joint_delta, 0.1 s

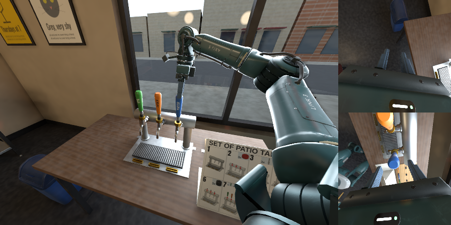R joints 121 50 -100 77 -72 104 -21, 507 -330 425, 5 6 -100, 75 -66 0, 69. L joints 115 73 -95 108 -104 87 53, 499 402 386, 51 19 -84, 33 -94 -1, 32. Torso joints 413. Base. Head -29 30. Camera 108 -44 605, 75 -42 -51, -49 -87 0

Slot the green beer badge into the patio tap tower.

R488602516559499487384500 L500500500500500501500500 B500500500
